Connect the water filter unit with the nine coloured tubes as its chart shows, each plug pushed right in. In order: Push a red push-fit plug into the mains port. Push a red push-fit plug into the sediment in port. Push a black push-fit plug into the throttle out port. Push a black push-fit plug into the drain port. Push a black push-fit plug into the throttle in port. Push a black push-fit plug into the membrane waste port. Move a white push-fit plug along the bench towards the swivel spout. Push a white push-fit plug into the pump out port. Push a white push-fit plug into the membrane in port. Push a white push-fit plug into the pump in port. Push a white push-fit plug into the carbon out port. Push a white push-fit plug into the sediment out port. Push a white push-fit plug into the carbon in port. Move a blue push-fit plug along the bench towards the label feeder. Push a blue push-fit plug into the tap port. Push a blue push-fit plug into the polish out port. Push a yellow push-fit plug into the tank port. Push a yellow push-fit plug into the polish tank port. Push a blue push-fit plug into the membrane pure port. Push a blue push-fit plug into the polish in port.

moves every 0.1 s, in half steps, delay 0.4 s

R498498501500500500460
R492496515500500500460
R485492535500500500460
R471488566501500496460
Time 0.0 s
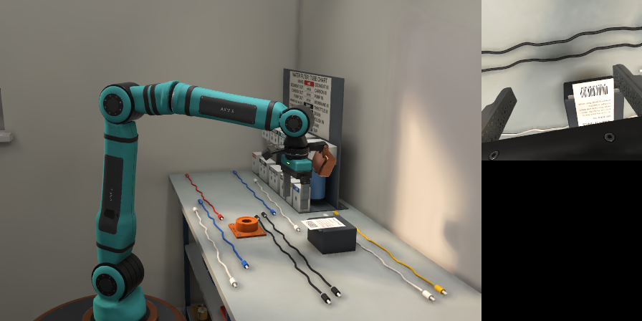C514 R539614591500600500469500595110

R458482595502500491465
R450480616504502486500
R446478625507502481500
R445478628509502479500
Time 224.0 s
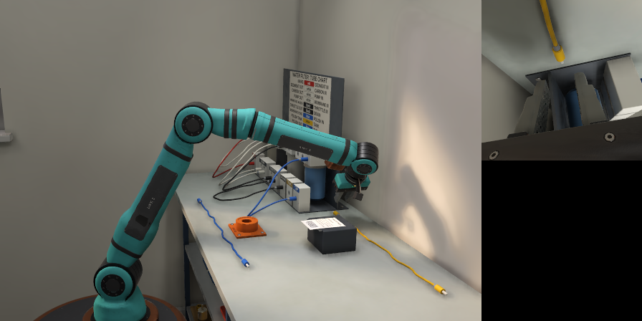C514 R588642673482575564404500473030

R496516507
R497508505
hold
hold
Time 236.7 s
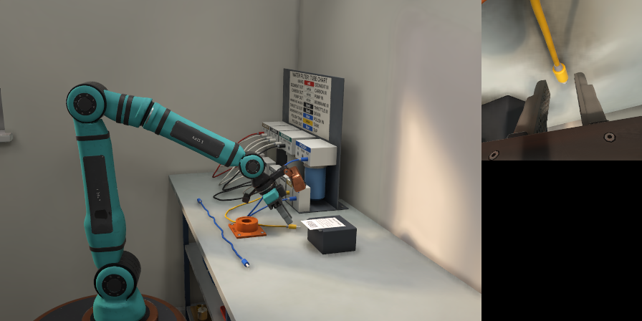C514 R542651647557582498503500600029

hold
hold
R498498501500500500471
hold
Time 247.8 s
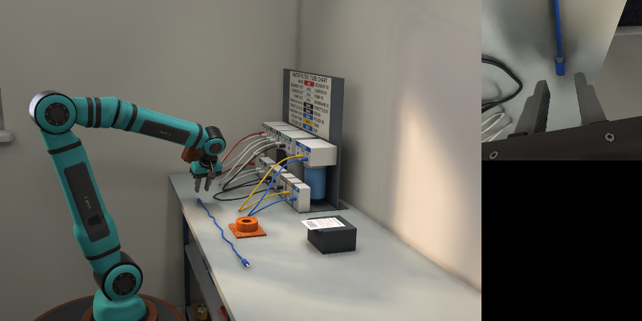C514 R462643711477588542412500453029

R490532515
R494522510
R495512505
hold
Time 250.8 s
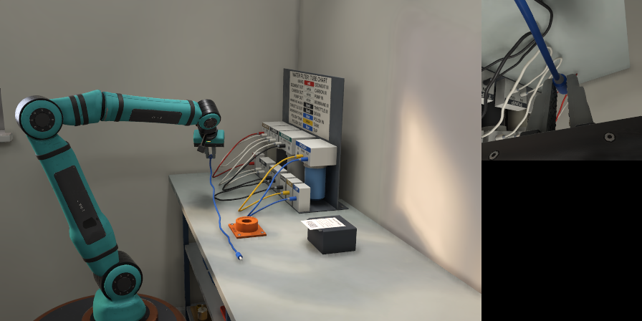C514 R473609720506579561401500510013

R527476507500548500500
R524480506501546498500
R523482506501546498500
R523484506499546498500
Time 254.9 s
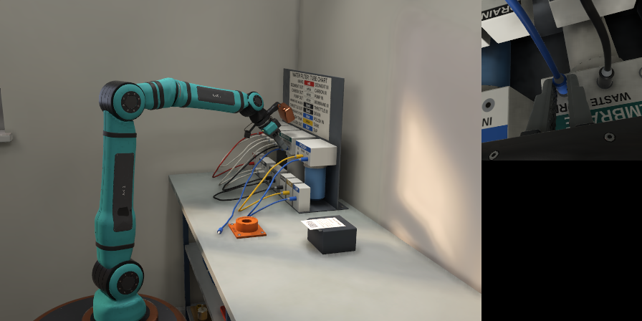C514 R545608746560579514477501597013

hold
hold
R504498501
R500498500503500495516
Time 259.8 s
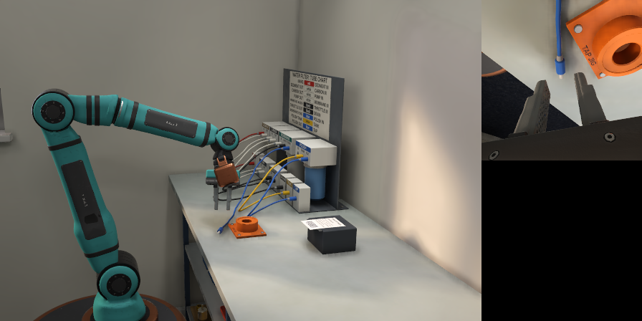C514 R484639645497593463600500494029

R498506499494500500500
R498514494485500500500
R497524490475498501500
R496530485467498501500
R494538479465498502500
R494546473467498501500
R494546473475500501500
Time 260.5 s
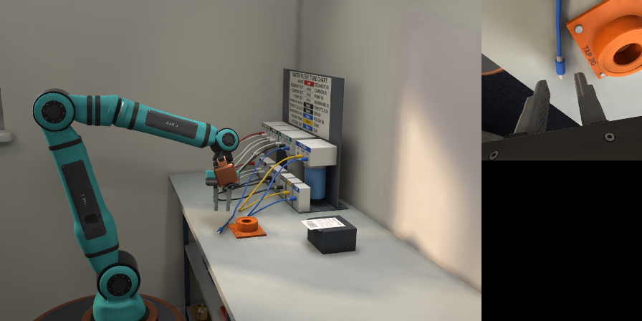C514 R484641645497591458600500494029

R495544474
R497534482
R497524488
R498512494
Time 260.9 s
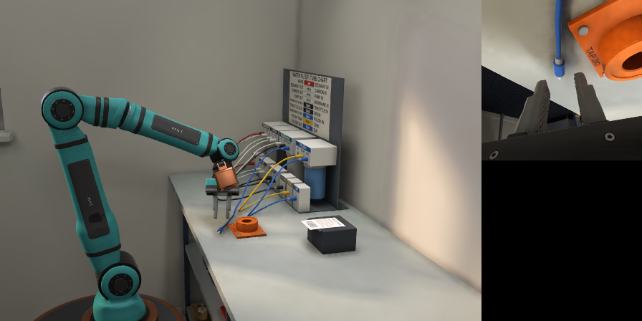C514 R484648641497581441600500495029

R497506497
hold
hold
R499498498500498500471
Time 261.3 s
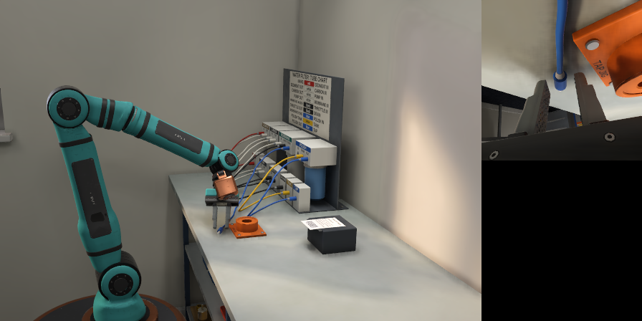C514 R483654638497579438600500495029

hold
hold
hold
hold
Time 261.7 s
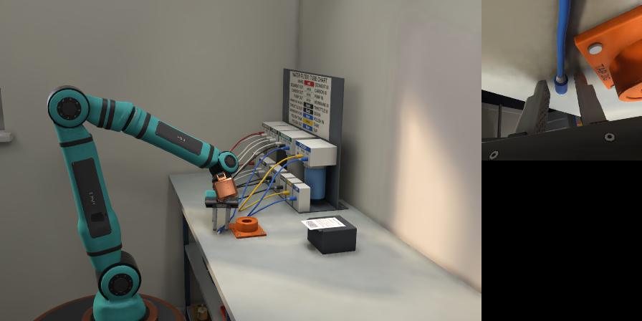C514 R483654638497579438600500495028

hold
hold
hold
hold
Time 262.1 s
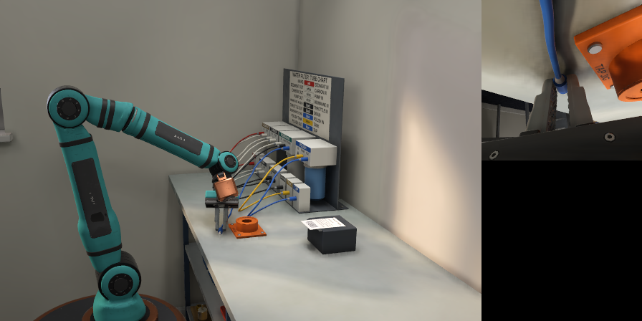C514 R484654638498579438600500496014

R499476502
R500448506500498500500
R504412515500490500500
R511384524500482500500
R519370536500472500500
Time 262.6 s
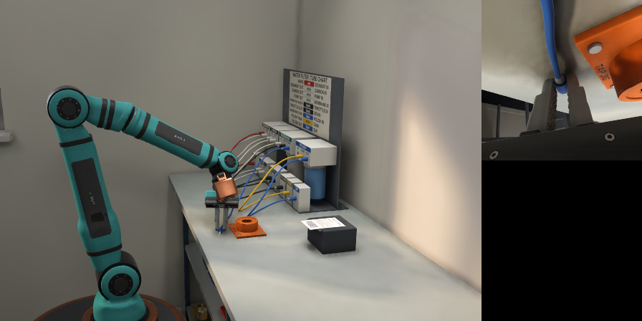C514 R484654638498579438600500496014

R524368547500466500500
R527374557500460500500
R529384565500454500500
R530398568500452500500
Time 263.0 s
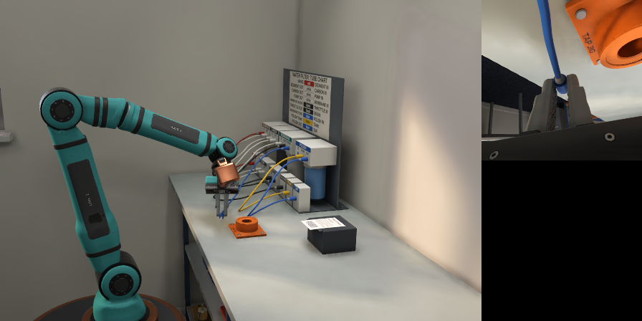C514 R485637642503579438600500505014

R530410568500450500500
R532424568499450498500
R530436568499450498500
R530446568499450498500
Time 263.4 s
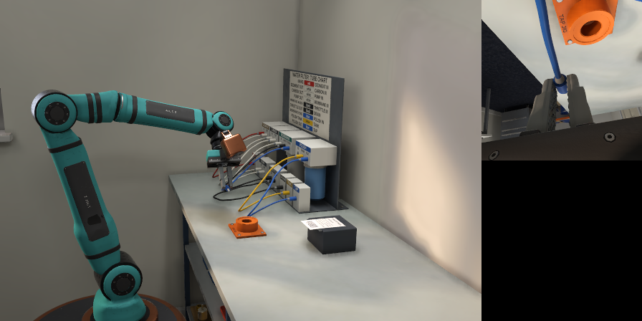C514 R490617652518579441596500530014

R528456569500450500500
R527462567500450500500
R525470566500450500500
R523474566501450498500
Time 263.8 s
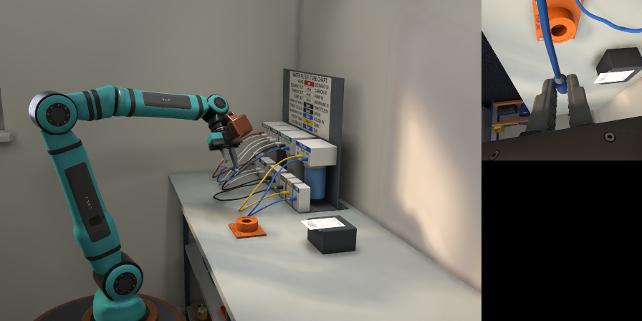C514 R495605664534578448583500556014

R521480565501450498500
R518486563501450498500
R518490563502450499500
R516494564502450499500
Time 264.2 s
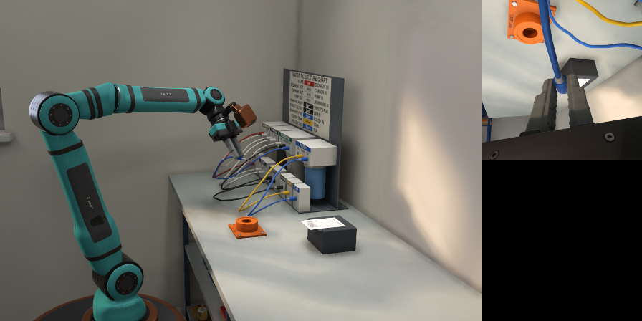C514 R500600675548578459564501577014

R516496562502450499500
R516498562502450499500
R518502562502450499500
R522506564502450499500
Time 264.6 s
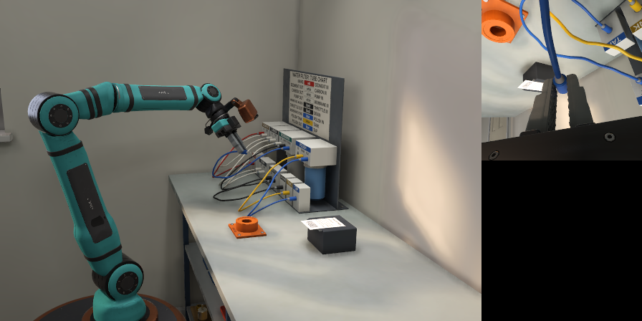C514 R503598686558578475539501592014

R527510565501448498500
R538516568501448498500
R553520570501450498500
R580528569502458499500
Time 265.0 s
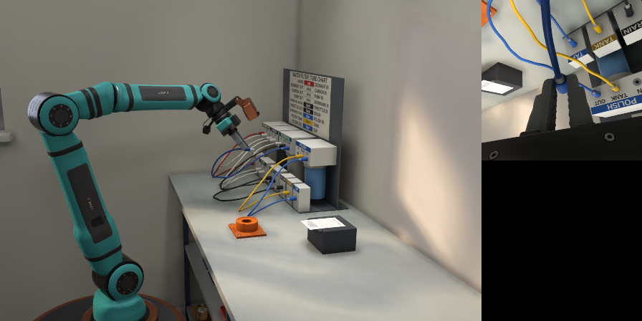C514 R506598697562578493511501599014

R604532564502468499500
R622534555502478499500
R627530545
R620522534
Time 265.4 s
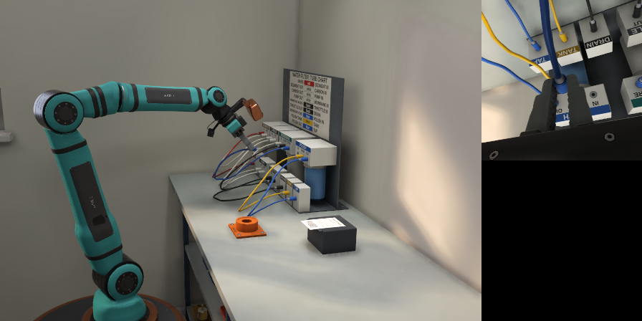C514 R514601708562577511483501598014

R603518525500498500500
R578512517
R553508510
R528502504
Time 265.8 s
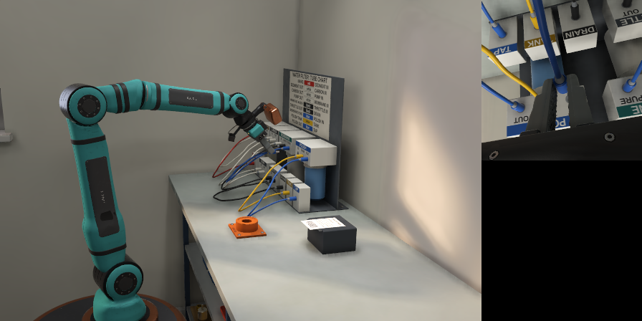C514 R535606717561578517473500596014

hold
hold
hold
hold
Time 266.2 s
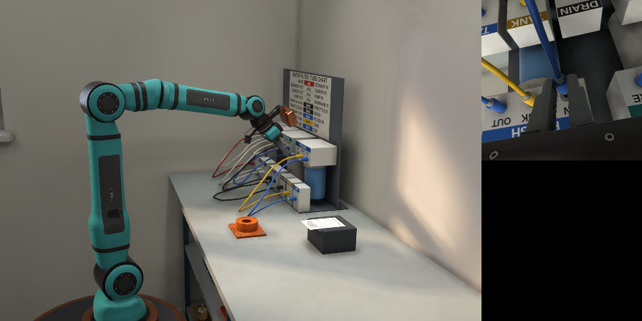C514 R546608720561578517473500596014

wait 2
R502498501
R507498502
R509498502
R511496501
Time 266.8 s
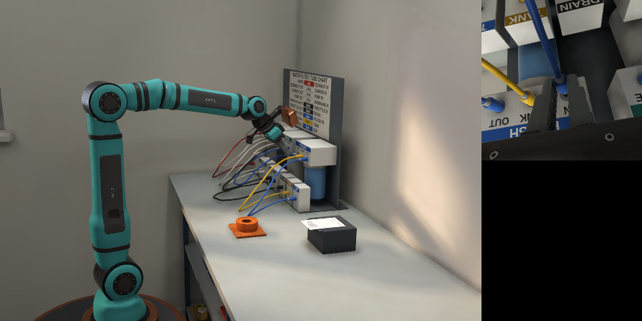C514 R546608720561578517473500596014

R511496503
R513496502
R516498504
R518498503
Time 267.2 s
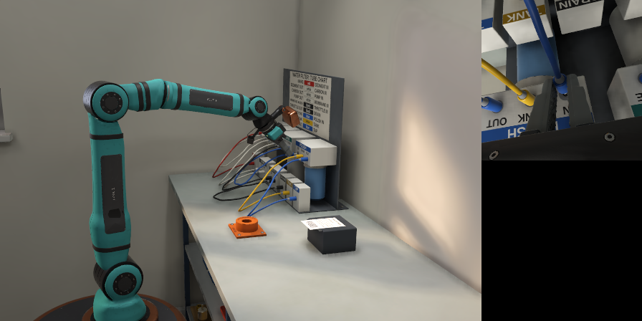C514 R548608720561578517473500596014

R520498505
R520498505
R518498505
R520498505
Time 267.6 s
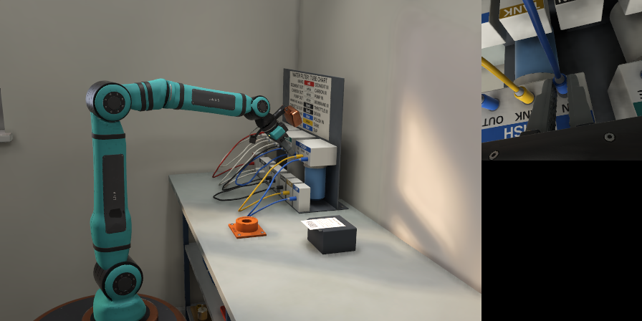C514 R550608721560578517473500596014

R516498504501500498500
hold
hold
hold
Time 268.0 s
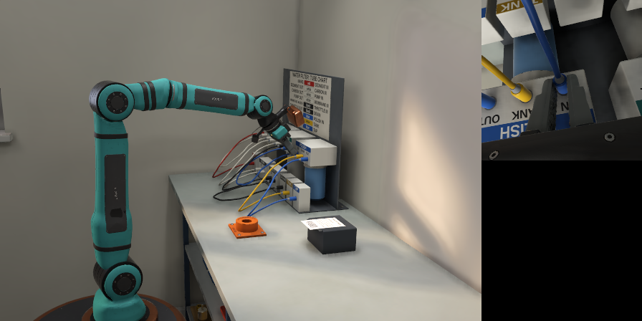C514 R552608722560579516473500596014

hold
R506498500
R502500499501500496516
R500500500
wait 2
R493490498
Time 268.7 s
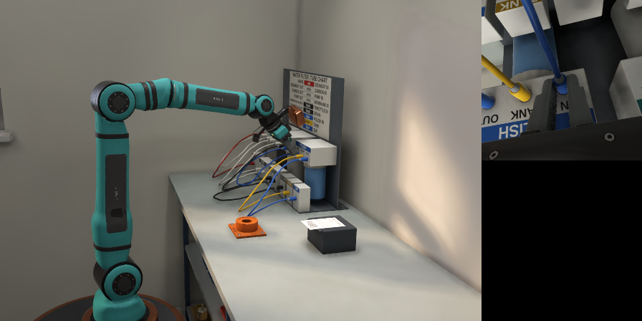C514 R552608722559579516473500596014

R488476495
R478456490
R459436474
R444424456500500500540
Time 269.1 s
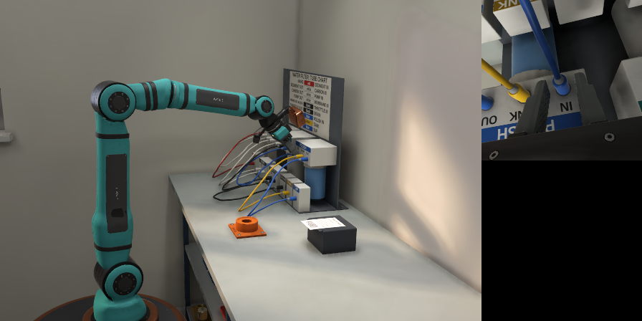C514 R552608722560578516473500596030

R433428432
R429438412
R426450402500500500500
R428454400
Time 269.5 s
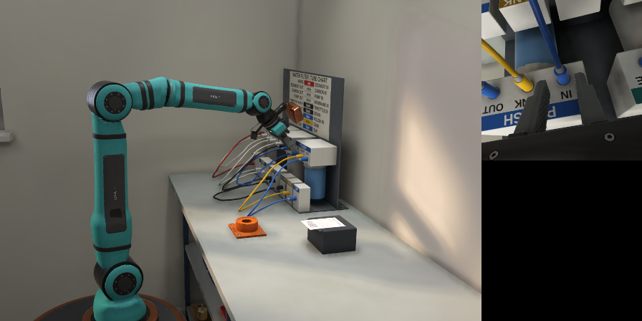C514 R548601719560578517473500596030

R433458411
R444460427
R458466447
R469474465
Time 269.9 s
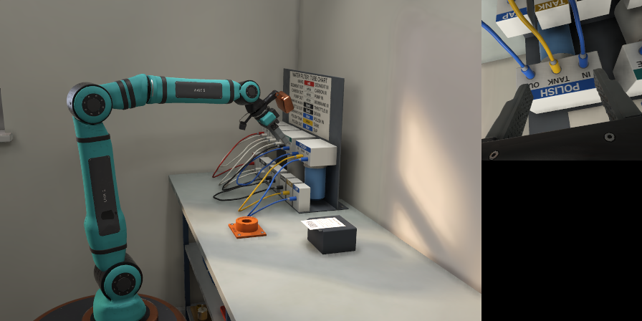C514 R537591705560578517473500596070

R482484480
hold
hold
hold
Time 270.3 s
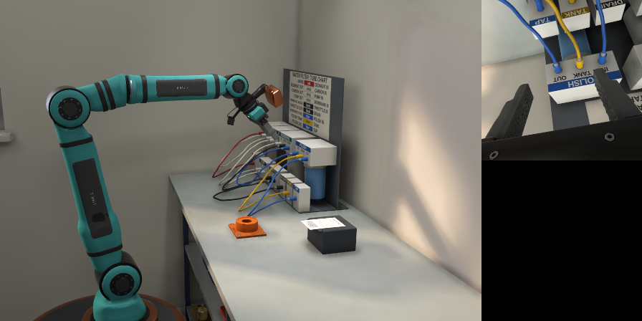C514 R528585693560578517473500596070

hold
hold
hold
hold
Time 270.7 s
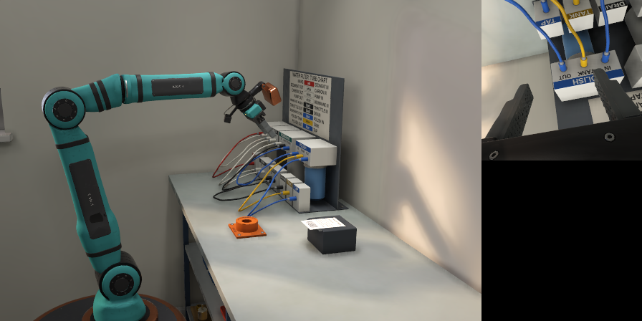C514 R527584692560578517473500596070

hold
hold
hold
hold
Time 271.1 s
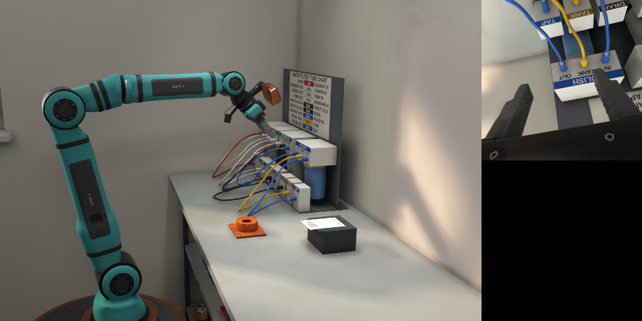C514 R527584692560578517473500596070

hold
hold
hold
hold
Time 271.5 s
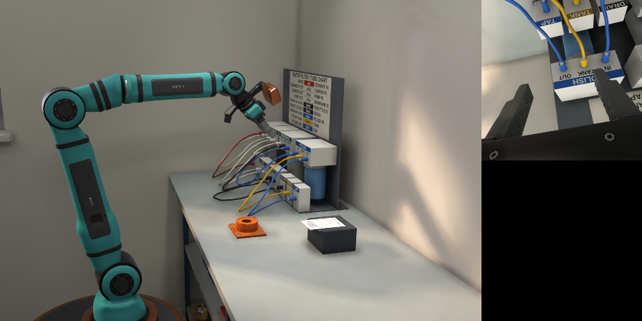C514 R527584692560578517473500596070

done
